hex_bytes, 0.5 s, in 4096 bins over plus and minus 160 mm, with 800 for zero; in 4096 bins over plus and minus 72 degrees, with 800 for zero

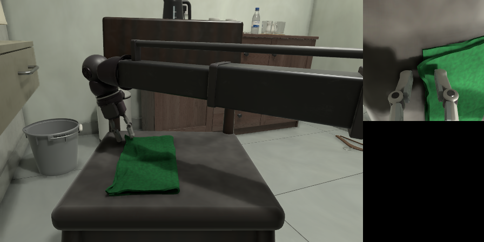R -154 267 644, 32 95 2, 95 -32 3, 26. Camera 755, 1 32 95, 100 -3 0

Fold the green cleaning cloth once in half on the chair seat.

801800800800800800FFF
